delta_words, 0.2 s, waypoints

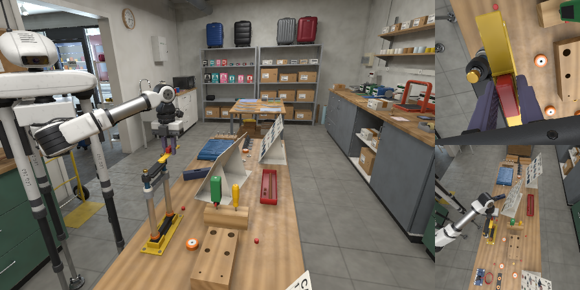R -196 330 825, -1 100 -1, 98 1 -22, 23. Base. Camera 685, -1 35 94, 100 3 0

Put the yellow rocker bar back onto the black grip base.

R left 12 up 4 near 13 tipaway 0 close 23 B500500500
